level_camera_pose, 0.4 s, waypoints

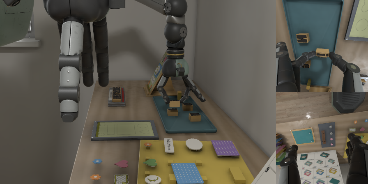R -73 107 404, 0 100 0, -1 0 100, 126, tips 0 -75 145, 23 74 147, 0 74 147, -23 74 147. L 132 324 1094, 3 100 1, -100 3 -4, 32, tips 0 27 145, 23 -93 137, 0 -23 146, -23 -91 139. Base. Camera 398, 0 26 96, 100 -1 0
R482527351500600500499500600126t500500500i500500500m500500500r500500500 L533581523503600501400503496032t500500500i500500500m500500500r500500500 B500500500

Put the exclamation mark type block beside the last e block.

L531580525503600501400503496017t500493498i500501501m500511497r500499499
